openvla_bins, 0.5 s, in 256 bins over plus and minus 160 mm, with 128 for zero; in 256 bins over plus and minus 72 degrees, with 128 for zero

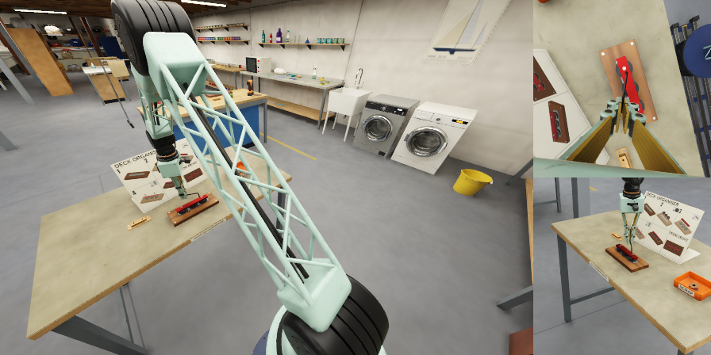R -453 94 968, 0 79 61, 27 59 -76, 3. Base. Camera 769, 0 -79 -61

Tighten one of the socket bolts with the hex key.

135 127 134 128 127 127 0 128 128 128
